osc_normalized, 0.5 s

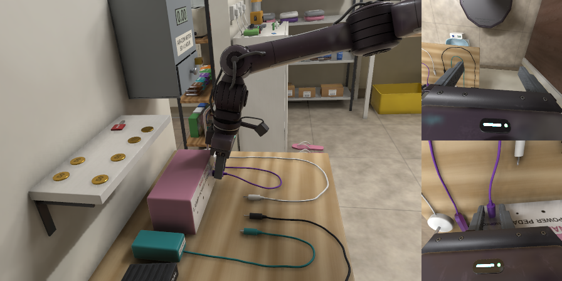R 640 -354 50, 21 0 -98, 0 100 0, 28. L 297 76 362, 0 0 -100, 0 100 0, 110. Base. Camera 467 348 489, 23 -87 -44, -97 -21 -10

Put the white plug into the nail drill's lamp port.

[-0.366, 0.153, 0.147, 0.000, 0.000, 0.000, 0.48, 0.000, -0.002, 0.000, 0.000, 0.000, 0.000, -1.00, 0.000, 0.000, 0.000]
